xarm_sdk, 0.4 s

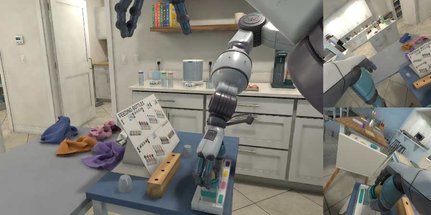R 595 40 102, 0 0 -100, 35 93 0, 50, tips 21 20 154, 30 91 155, 6 91 155. L 715 213 568, 0 0 -100, -100 0 0, 119, tips 22 14 152, 30 -130 154, 6 -130 154. Base. Camera 529 785 535, 29 -93 -25, -96 -29 -2
right.set_servo_cartesian([594.9, 39.6, 102.5, -179.9, 0.1, 159.2])
right.set_gripper_position(359)
right.move_thumb(21.3, 20.5, 153.7)
right.move_index(29.9, 90.8, 154.8)
right.move_middle(5.8, 91.3, 155.3)
left.set_servo_cartesian([715.2, 213.1, 568.4, 180.0, 0.0, -89.9])
left.set_gripper_position(850)
left.move_thumb(21.6, 13.5, 151.9)
left.move_index(29.9, -129.7, 153.6)
left.move_middle(5.8, -130.2, 154.5)
base.move(0.0, 0.0, 0.0)

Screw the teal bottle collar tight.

right.set_servo_cartesian([595.3, 40.9, 100.1, -179.7, 0.2, 134.7])
right.set_gripper_position(226)
right.move_thumb(23.2, 45.8, 148.7)
right.move_index(30.0, 76.7, 151.6)
right.move_middle(5.8, 81.3, 152.6)
left.set_servo_cartesian([715.2, 212.8, 568.4, 180.0, 0.0, -89.9])
base.move(0.2, -0.1, 0.0)
